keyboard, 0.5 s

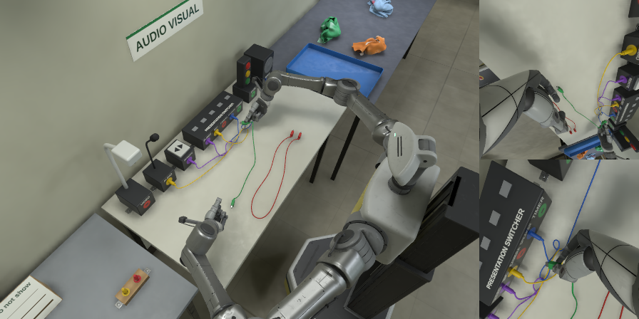R 35 1122 1103, -65 48 -59, 20 86 48, 0, tips 18 48 132, 16 69 135, 7 48 68, -11 47 60. L -75 1049 597, 29 8 95, 2 -100 8, 11, tips 17 -31 122, 18 -71 123, 7 -47 80, -11 -44 71. Base. Camera 1206, 0 79 61, 100 0 0

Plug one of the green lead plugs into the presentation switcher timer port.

R> d30 f3 w67 k13 e19 j10
